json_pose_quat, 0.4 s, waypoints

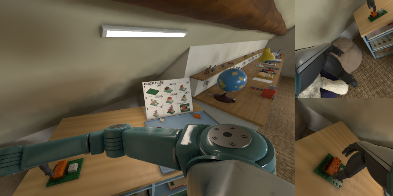R 640 -48 83, 0 1 -100, 76 -64 -1, 74, tips 15 2 125, 24 91 125, 6 91 125. L 431 419 193, 0 0 -100, -96 29 0, 96, tips 15 12 123, 21 -106 124, 4 -106 125. Base. Head -55 30. Camera 162 -74 567, 49 -71 -51, -82 -57 0
{"right": {"position": [0.640, -0.048, 0.083], "rotation": [0.004, -0.907, -0.421, 0.000], "gripper": 0.074, "thumb": [0.015, 0.002, 0.125], "index": [0.024, 0.091, 0.125], "middle": [0.006, 0.091, 0.125]}, "left": {"position": [0.431, 0.419, 0.193], "rotation": [0.001, 0.595, -0.804, 0.001], "gripper": 0.096, "thumb": [0.015, 0.012, 0.123], "index": [0.021, -0.106, 0.124], "middle": [0.004, -0.106, 0.125]}, "base": [0.000, 0.000, 0.000], "head": [-0.968, 0.531]}

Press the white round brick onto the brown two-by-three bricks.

{"right": {"position": [0.597, -0.157, 0.082], "rotation": [0.002, -0.843, -0.538, 0.002], "gripper": 0.043, "thumb": [0.015, 0.018, 0.125], "index": [0.024, 0.074, 0.125], "middle": [0.006, 0.074, 0.125]}}
